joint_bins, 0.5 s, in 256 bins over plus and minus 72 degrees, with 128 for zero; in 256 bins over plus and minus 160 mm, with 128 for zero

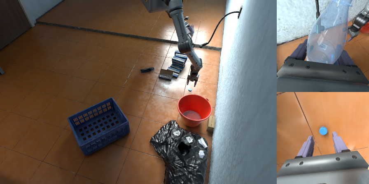R joints 5 41 -53 62 -31 -26 -157, 250 -378 83, 0 1 -100, 77 -63 -1, 56. L joints 22 40 -79 115 0 -30 -154, 339 -38 399, 42 -69 -58, -89 -43 -14, 79. Torso joints 23. Base. Camera -508 -1488 1398, 14 66 -74, 96 -26 -5

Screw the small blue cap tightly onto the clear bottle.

129 127 128 127 128 127 128 152 128 128 128 128 128 128 128 204 128 128 128 128
